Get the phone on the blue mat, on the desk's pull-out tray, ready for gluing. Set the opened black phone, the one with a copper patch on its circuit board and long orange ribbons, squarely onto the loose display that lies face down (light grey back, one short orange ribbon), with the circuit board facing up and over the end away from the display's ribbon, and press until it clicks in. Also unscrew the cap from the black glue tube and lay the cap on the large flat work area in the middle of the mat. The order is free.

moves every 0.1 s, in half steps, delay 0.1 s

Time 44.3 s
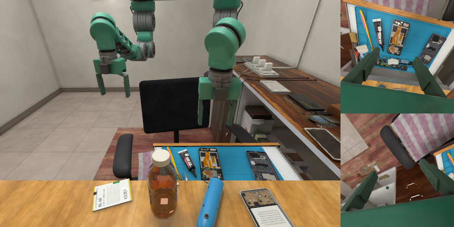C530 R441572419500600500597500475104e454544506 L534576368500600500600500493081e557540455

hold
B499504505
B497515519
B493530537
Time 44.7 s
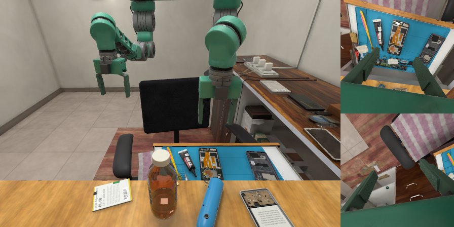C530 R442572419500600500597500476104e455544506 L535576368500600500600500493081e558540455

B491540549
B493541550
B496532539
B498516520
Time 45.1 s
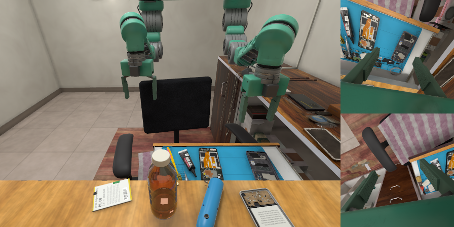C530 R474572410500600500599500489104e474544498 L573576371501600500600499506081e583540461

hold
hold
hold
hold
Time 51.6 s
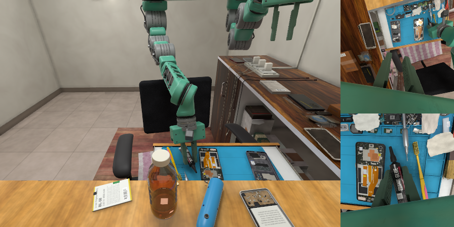C530 R516616361509594467404500473024e492542474 L574519376502599485411509545026e586502467

hold
hold
R510494493496502502500 L497500499500504500500
R520488486491506504500 L495500498499510498500
R536478474483510506500e512500503 L491500495501518497500e495504494
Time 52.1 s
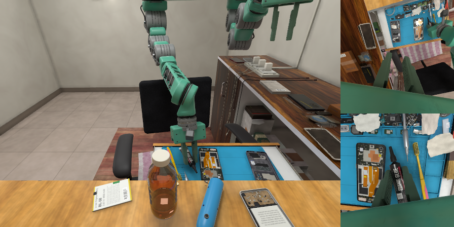C530 R517615361508594466403499474024e492542474 L574519375502599485412509547026e586502467

R544468468477514509500e515498504 L488500494500524496500e494504492
R553458463472518511500 L484500494500532496500
R556450464470520512500 L481500493500536496500
R554448470468520511500e529496504 L481500493502540495500e490496494
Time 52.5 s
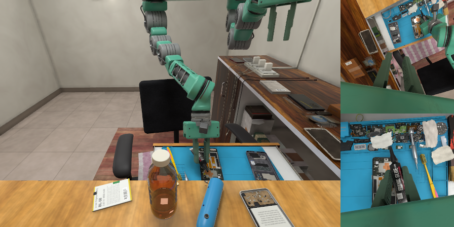C530 R526609354498588452402490485024e498542474 L571519374502599485422511562026e584502466

R551442473467518509500e524496508 L480500492501540493500e490500489
R546440476465518510500 L479502492501540493500
R544436481465518510500 L480502494501540493500
R541434483464516508500e522500509 L481500493500540496500e491496495
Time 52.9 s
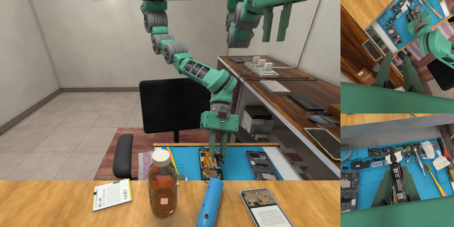C530 R536598349486574435402481500024e506541476 L567519373503599485442514580026e582501464

R537428485461516507500e518498509 L480500492500540496500e491502491
R532426487461514507500 L480502492502538495500
R529424491459514506500 L481500493501538493500
R528422493458512505500e516506510 L481500493499540494500e491496495
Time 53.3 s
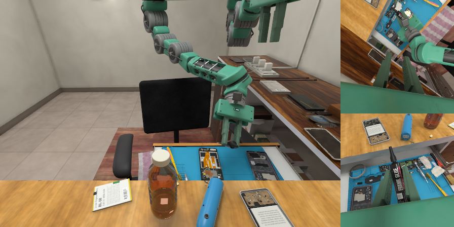C530 R542584346475555420404478515024e512541479 L564519372502599485466515593026e581500463

R525420497456512506500e511502510 L480500492500540496500e489502492
R520416499455510504500 L479502492502540495500
R516416501453510505500 L479502492501538493500
R512414506451508504500 L480500494499540494500
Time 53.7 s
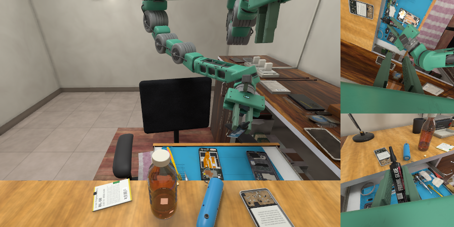C530 R547568346468529410406482528024e516542482 L560519370502599485493515599026e579499462

R511414513451506504500 L481500493500540496500
R507414519450506502500e503518510 L483500493502540495500e492492493
R505414524448506503500e503510507 L480502492502538495500e489496492
R504412531446506504500e504506505 L479502492499538494500e489496492
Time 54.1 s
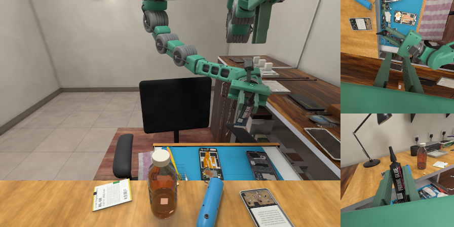C530 R549551348463498407407492537024e518546484 L556520369502599485520514597026e577497461

R501416539448506503500 L479500492499538494500e489490496
R500422547450504502500 L483500493500536496500
R498432547453504503500 L486500493500530496500
R499448540463504502500 L489498496501522497500
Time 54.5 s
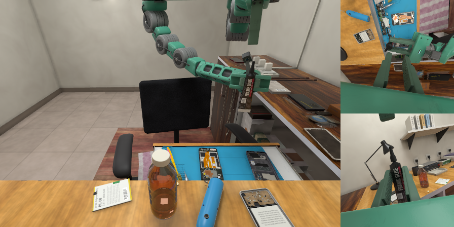C530 R549535356461466414409504541024e519549486 L552520368502599485544513589026e575496460

R499464529474504501500 L492500497501516497500
R499482516
R499492507494500501500
hold
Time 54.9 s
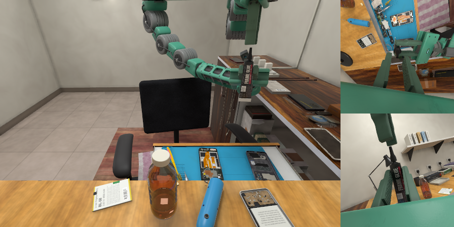C530 R549529361460453421409509541024e519550487 L551520367502599485552512585026e575494460

hold
Re501512497
hold
hold
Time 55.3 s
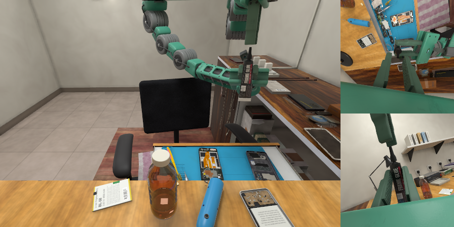C530 R549529361460453422409509541024e519551487 L551520367502599485552512585026e575494460

hold
L502514499499504498500
L505526496499506498500
L504538494499508498500
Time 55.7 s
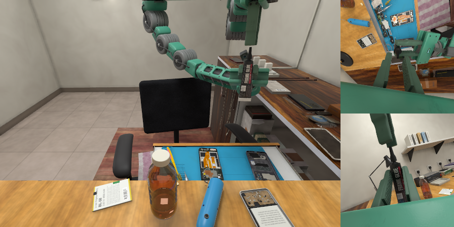C530 R549529361460453421409509541024e519551487 L551521367503599485553512584026e575494460

L504534494500508500500
L502530495500508500500
L500522496500506500500
L501512497
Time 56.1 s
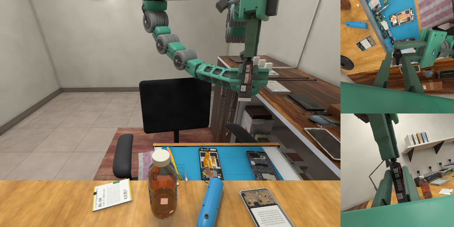C530 R549529361460453421409509541024e519551487 L552528366502599484557512581026e575500460

hold
hold
L500500500500500500474
hold
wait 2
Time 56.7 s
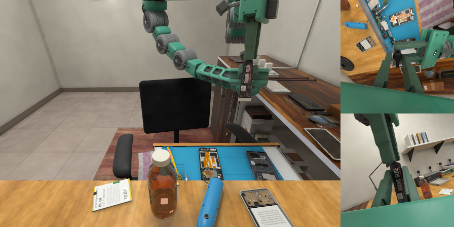C530 R549529361460453421409509541024e519551487 L552528366502599484558512581026e575501460

hold
hold
hold
hold
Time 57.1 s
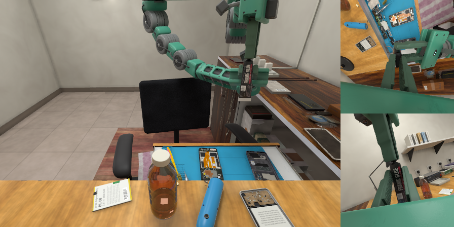C530 R549529361460453421409509541024e519551487 L552528366502599484558512581011e575501460

hold
hold
R496500502500504500500 L497500504500498500500
R476500518501516497500 L477500518501484502500
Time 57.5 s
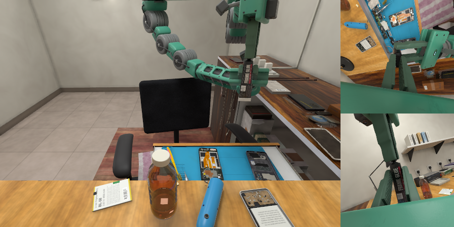C530 R549529361460453421409509541024e519551487 L552528366502599484558512581010e575501460

R453502536502532495500 L458500533500470504500
R438502547502540495500 L444500545499462507500
R437502550502542495500 L443500547499460507500
R438500552501544493500 L443500547499458507500
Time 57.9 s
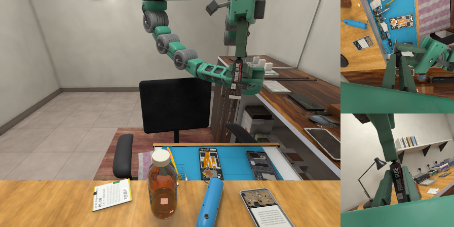C530 R542529367446455429418511556024e519551487 L545529371502599484544513589009e572504463

R443500547499540494500 L446500544499454507500
R462500532500528496500 L463500529499432512500
R483500515 L482500513500406518500e492508502
Re500502500 L496498502499388521500e498502496
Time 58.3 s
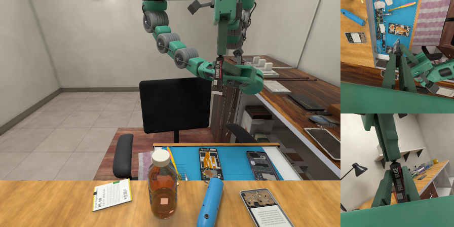C530 R531529376428458445435514574024e520549486 L536529379503599484511516598009e567509467

L502498499498384519500e503498501
L500500500498384519500e501500502
L499498498495386518500
L501500497495384518500e499504498
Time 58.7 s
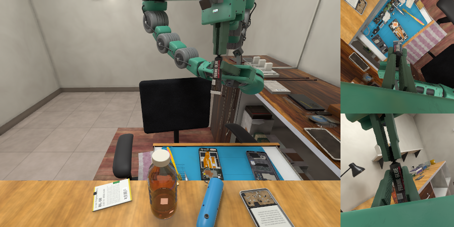C530 R531529376427458446436513575024e520549486 L535529380502599485439513578009e567509466

Re498502501 L501500497496382520500e500502500
R501500502 L501500497496382520500e504496503
L503502496496382520500
L503498496495384518500e499502498
